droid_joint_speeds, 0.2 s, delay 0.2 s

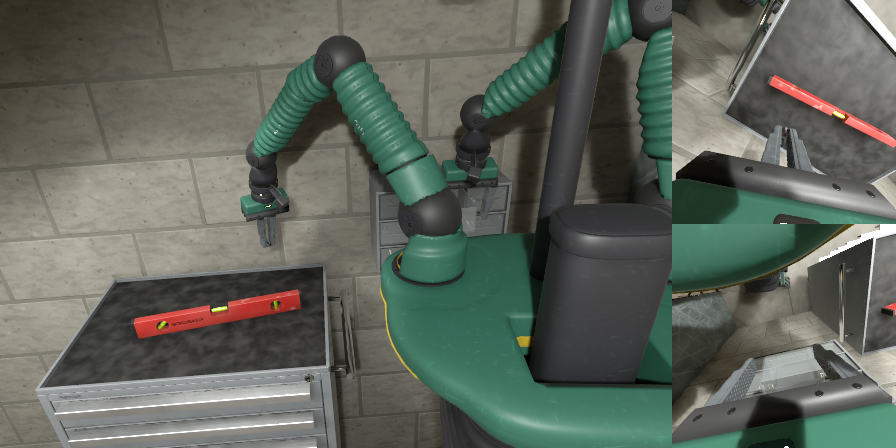R joints -42 9 15 122 -21 41 65, 316 97 296, 25 3 -97, -12 99 0, 96. L joints 47 33 -8 104 18 32 -38, 368 585 206, 19 12 -97, -51 86 0, 12. Torso joints 885. Camera -645 286 769, 89 10 -45, 8 -99 -6

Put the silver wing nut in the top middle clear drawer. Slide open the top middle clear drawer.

[0.38, -0.41, -0.29, 0.12, 0.51, 0.29, -1.02, 0.13, -0.31, -0.63, 0.00, 0.55, -0.16, 0.03, 0.21, 1.00, 0.000]
